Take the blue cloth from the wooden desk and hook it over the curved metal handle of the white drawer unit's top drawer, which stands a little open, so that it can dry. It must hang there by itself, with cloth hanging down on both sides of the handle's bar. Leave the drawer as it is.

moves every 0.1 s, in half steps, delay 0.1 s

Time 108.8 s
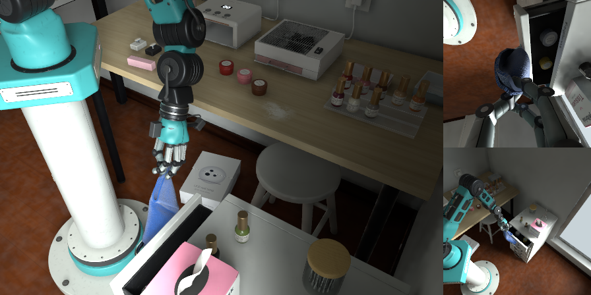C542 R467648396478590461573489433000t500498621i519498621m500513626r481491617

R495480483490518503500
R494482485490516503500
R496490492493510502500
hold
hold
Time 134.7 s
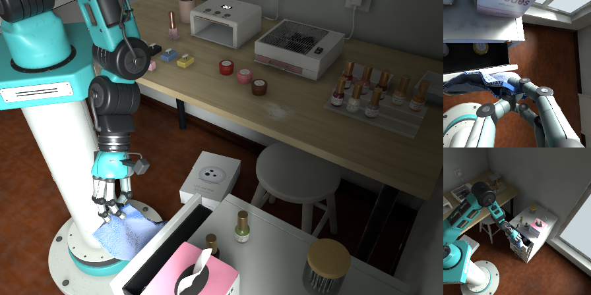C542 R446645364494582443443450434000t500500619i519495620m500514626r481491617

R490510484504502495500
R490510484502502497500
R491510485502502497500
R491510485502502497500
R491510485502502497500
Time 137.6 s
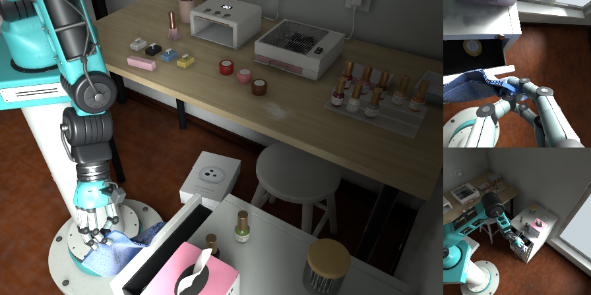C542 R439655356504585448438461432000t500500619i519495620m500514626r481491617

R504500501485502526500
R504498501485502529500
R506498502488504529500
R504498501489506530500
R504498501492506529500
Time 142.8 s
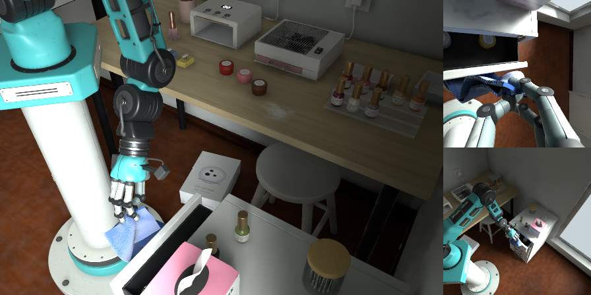C542 R450652369486580442450444434000t500501619i519496620m500515626r481491617

R502480501498502499500
R502478501497502500500
R503478502
R505480504499500502500
R505482507499500502500
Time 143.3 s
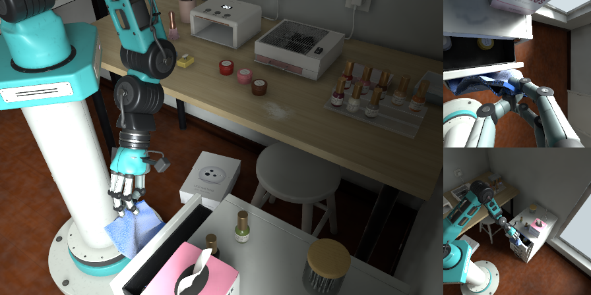C542 R451647370485579441450443435000t500501619i519495620m500515626r481491617

R507486513498500503500
R510490516496498502500
R512492517496496502500
R511494519496498502500
R511494519496498502500
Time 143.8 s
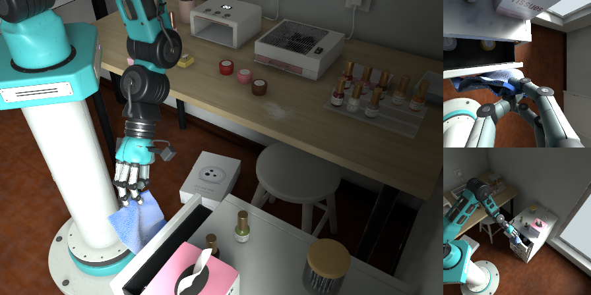C542 R454644374485577438452440436000t500501619i519496620m500515626r481491617

R511494519496496505500
R512494520496496505500
R510494516
R505496509
hold
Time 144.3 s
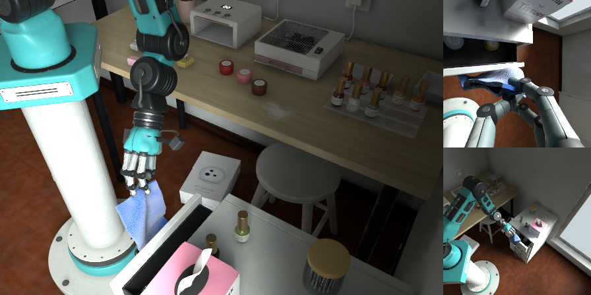C542 R456642378484575436455436437000t500501619i519496620m500515626r481491617

R502500501
hold
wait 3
R505500507498498503500
R510500516496496505500
R512500520498496503500
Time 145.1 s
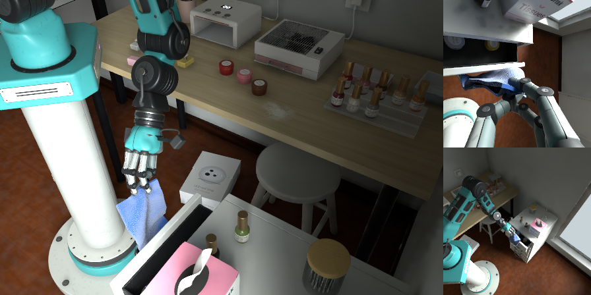C542 R457642379484575436456436437000t500501619i519496620m500515626r481491617

R511500519498498503500
R511500519496498505500
R512500520496496505500
R511498519498496503500
R511498519498498503500
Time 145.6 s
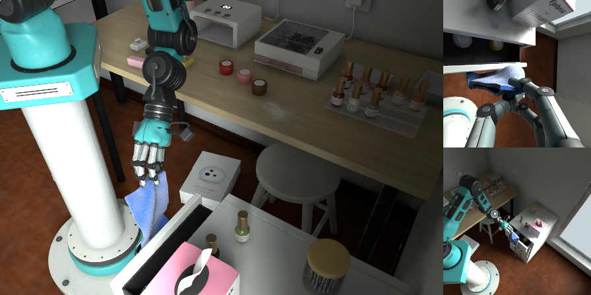C542 R460642385483572433461432438000t500501619i519496620m500515626r481491617

R512500517498498503500
R512500517498496503500
R507500511
R502500504
hold
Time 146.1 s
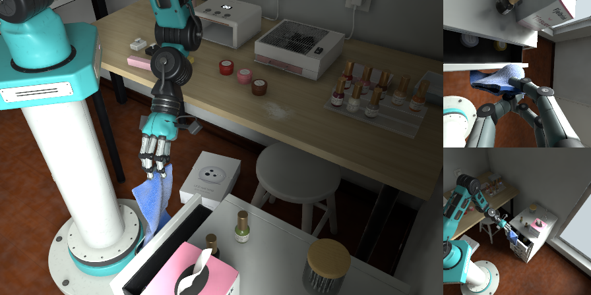C542 R463642389483570431464430438000t500501619i519496620m500515626r481491617

hold
hold
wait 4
R494492495499498502500
R487484490497496500500
R487482487498496499500
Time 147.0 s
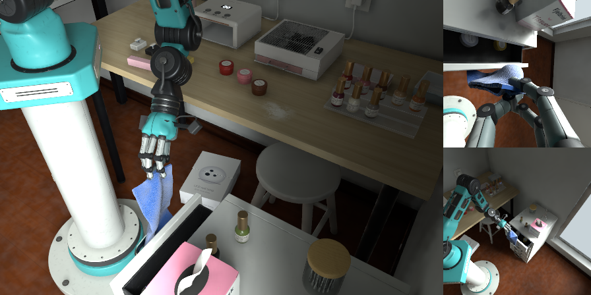C542 R463641389483570430465430438000t500501619i519496620m500515626r481491617

R487482487498494499500
R484484488498494499500
R483486486498496499500t500516489
R484490482500496497500
R482496481501496496500
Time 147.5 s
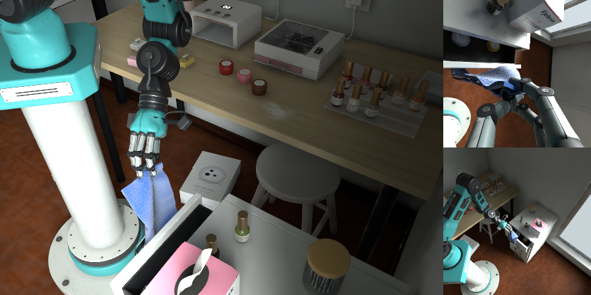C542 R459637385487569429467429438000t500501619i519496620m500515626r481491617

R482500481501498496500
R484502482501498496500
R484504482502498494500
R482504481504498495500
R482504481504498495500
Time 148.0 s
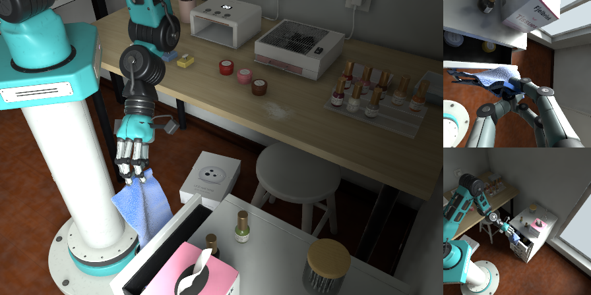C542 R454637380491570429465431436000t500501619i519496620m500515626r481491617

R484506482504498495500
R485508480502498494500
R486508479502498494500
R485508480504500495500
R486510482505500494500
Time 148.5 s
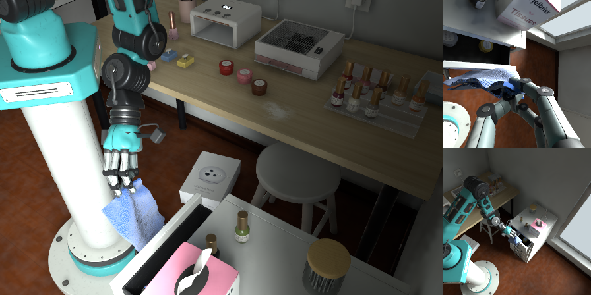C542 R449639374496572431463435434000t500501619i519496620m500515626r481491617

R488510480504500495500
R488510480502500494500
R488512480502500494500
R488512480504500495500
R488512480504500495500
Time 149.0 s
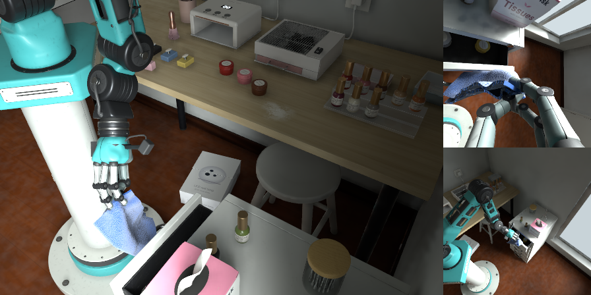C542 R446642369500574433459439432000t500501619i519496620m500515626r481491617

R488510483504500495500
R493506489502500497500
hold
hold
hold
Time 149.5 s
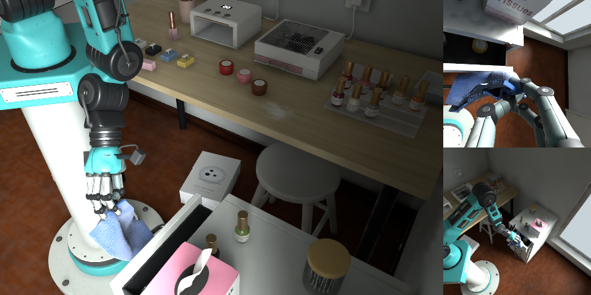C542 R443644365502576435458442431000t500501619i519496620m500515626r481491617

hold
hold
hold
hold
hold
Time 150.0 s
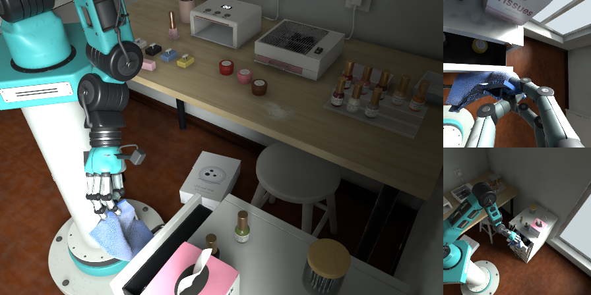C542 R443644365502576435458442431000t500501619i519496620m500515626r481491617

R507500501502504501500
R513498503505508504500
R515496504505510504500
R515496504505512504500
R516496502505512504500
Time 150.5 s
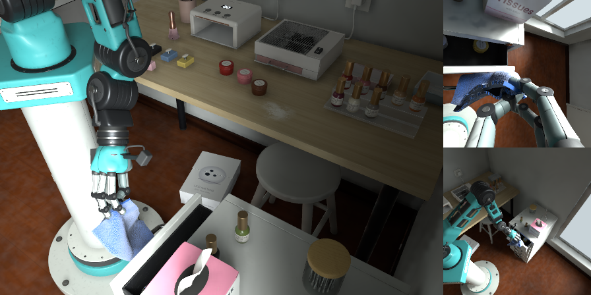C542 R446643366497578437455443431000t500501619i519496620m500515626r481491617

R516496502506512502500
R516498502506510502500
R516498502503510502500
R509498502
R502498501502502501500
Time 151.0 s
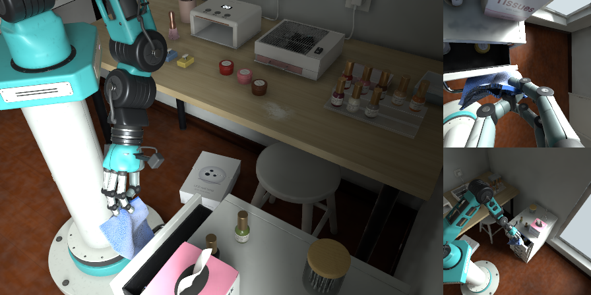C542 R450643367488580441449444434000t500501619i519495620m500515626r481491617

hold
hold
hold
hold
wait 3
R505502497502502501500
